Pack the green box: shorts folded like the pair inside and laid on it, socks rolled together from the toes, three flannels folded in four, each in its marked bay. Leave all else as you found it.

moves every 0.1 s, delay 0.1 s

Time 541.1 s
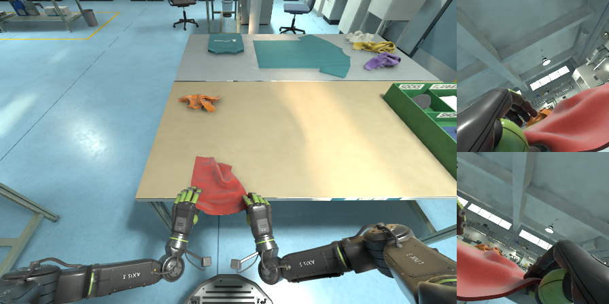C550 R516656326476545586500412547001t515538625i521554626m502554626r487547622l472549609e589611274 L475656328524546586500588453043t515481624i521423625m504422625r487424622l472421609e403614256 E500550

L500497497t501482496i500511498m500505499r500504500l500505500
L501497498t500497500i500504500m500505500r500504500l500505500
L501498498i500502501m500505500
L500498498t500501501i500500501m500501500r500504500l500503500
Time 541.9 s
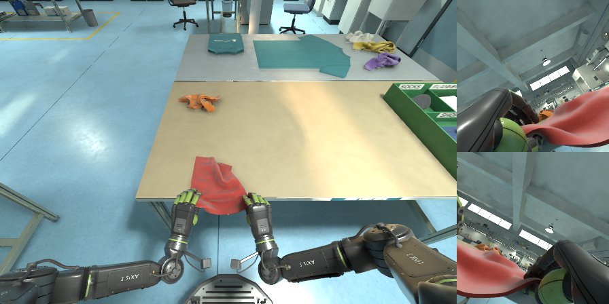C550 R516656326476545586500412547001t515538625i521554626m502554626r487547622l472549609e589611274 L475655327524546586500588453015t516464622i521436624m504432625r487434622l472431609e402614255 E500550

L500499498i500503500m500505500
Lt501492498i500504499m500502499r500505500l500505500
L501500498t500497500i500504500m500504500r500503500
Lt501491498i500504499r500504500l500504500
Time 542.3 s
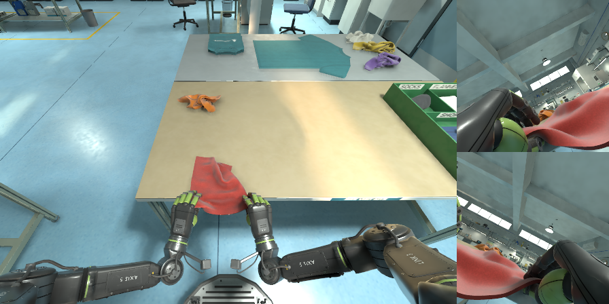C550 R516656326476545586500412547001t515538625i521554626m502554626r487547622l472549609e589611274 L474655326524546586500588453014t515467624i521438625m504437625r487438622l472436609e402614255 E500550

L501500498t502480492i499510496m500506498r500503500
Lt504468484i499517493m500509496r500504500l501503500
L500500498m500508496
Ll500502500
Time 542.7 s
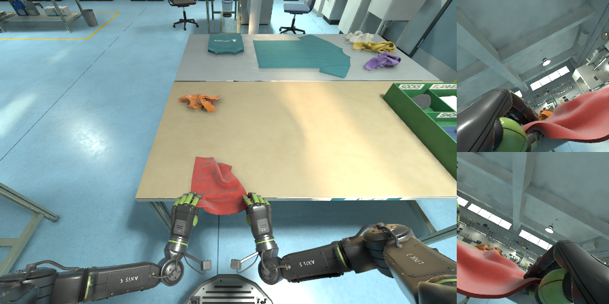C550 R516656326476545586500412547001t515538625i521554626m502554626r487547622l472549609e589611274 L475655326524546586500588453001t516458621i521442624m504442623r487443622l472440609e402614255 E500550

Lt504476487i499518493m501507498r500501500
Lt504476487i499519492r500501500l500502500
Li499520492m501508497r500502500
Lt504475487l500502500
Lt504475486m500508497
Li498520492m500509497r500501500
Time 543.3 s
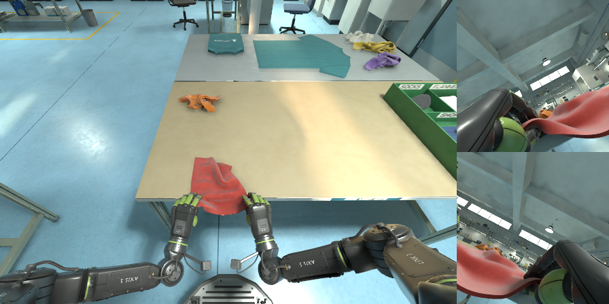C550 R516656326476545586500412547001t515538625i521554626m502554626r487547622l472549609e589611274 L475655326524546586500588453000t515455621i522441625m505442624r487446622l472444609e402614255 E500550

Lt504475486i498521491l500501500
Lt504474486m500509496r500501500
Lr500502500
Li498521491
R501498500499500500500 L500497500499500500500m501509496
R502487505494501499500e509489508 L500485505494499501500l500501500
R504474510489502499500e518480512 L499472511489498501500i495519492
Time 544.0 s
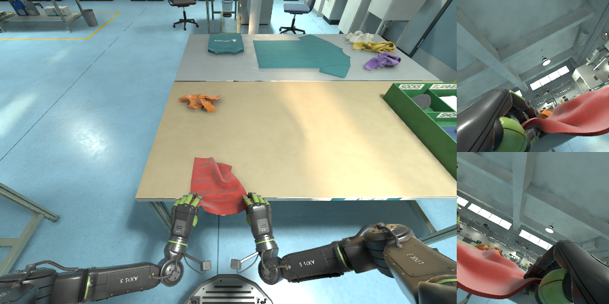C550 R516655326476546586500412547001t515538625i521554626m502554626r487547622l472549609e589611274 L475655326524546585500588452000t515454621i525443625m504443624r487448622l472445609e402614255 E500550

R504467511486502499500e521476511 L500466514487498501500
R503465512486502499500e520476510 L500465513486499501500m500510496
R503466513486501499500e518476511 L500466514486500502500t506474485i497520491
R503468514486499499500e517474512 L500467515486500502500
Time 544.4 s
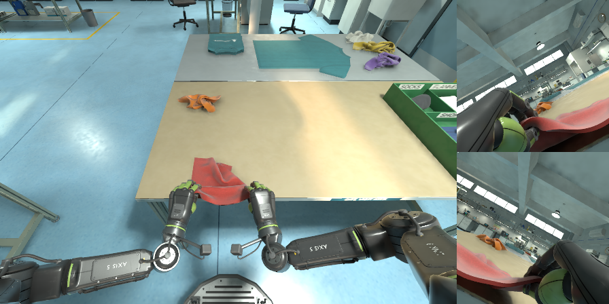C550 R518644331479561576500422563000t515538625i521554627m502553626r487547622l472549609e597601279 L474643331521562576500578437000t514454621i522443625m504443624r487448622l472446609e395608257 E500550

R503468515486499499500e515472512 L501468515486500501500e492482521
R503468516486499499500e512471512 L502469516486501501500t508474485e494480524
R503469515485499498500e510470512 L501469516486501501500r500501500l500501500e496479525
R503469515485499498500e509469513 L501469516485501501500
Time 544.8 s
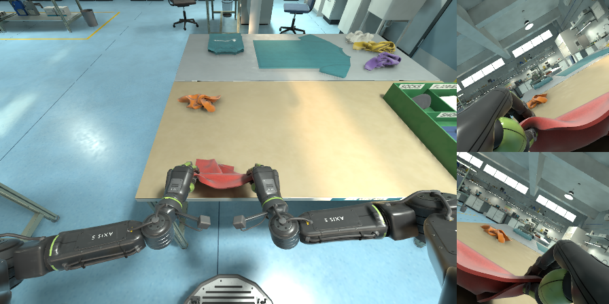C550 R519632336480575563499435576000t515538625i521554626m502552626r487547622l472549609e603589284 L475631336520575563498565424000t511454621i518443625m503443625r487448622l472446609e391600265 E500550

R503469515485499499500i498476489e507467513 L501469516485501501500
R504469515486499499500e505466512 L501469515485500501500
R504469513487500498500 L502469512486500501500
R505471510487501498500t505542478 L503470510488500502500
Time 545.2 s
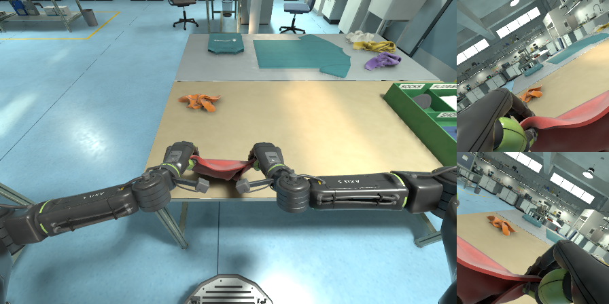C550 R520618343480588543496455589000t516538625i522553627m502552626r487547622l472549609e606576289 L475617343520588543495545411000t511454621i518443625m503443625r487449622l472447609e391590276 E500550

R505471509488501498500 L503471510488500502500
R505471509488500498500m503488494 L503471510488499502500
R505471509488500498500i497475488 L503471510488499502500
R506471510488501498500e497473507 L503471510488499502500m502510495
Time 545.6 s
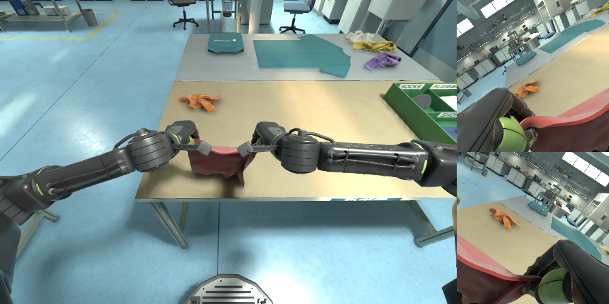C550 R522606347483595527495472596000t516539625i522554627m503552626r487547622l472549609e607564293 L477606347517595526494528404000t511454621i518443625m503443625r487449622l472447609e394582286 E500550

R505471510488501498500m501487493e496474507 L502471510489499501500
R505473509489501498500e495477506 L502473509489499501500
R503483505493500499500e496485504 L500483505493499501500
Re499496501 L499493501
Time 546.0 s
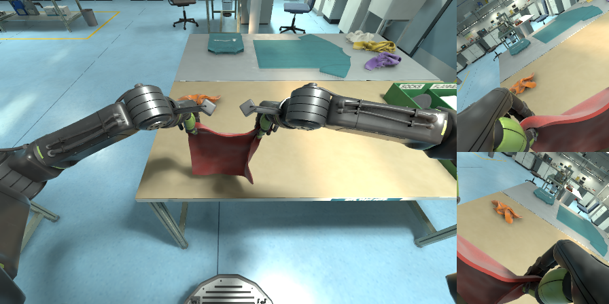C550 R523596350485598512495487599000t516539625i521554627m506552626r487547622l472549609e605554295 L478595350515598512494513401000t511454621i518443625m503443625r487449622l472447609e400573295 E500550

hold
R502500499
R502502499500501499500
hold
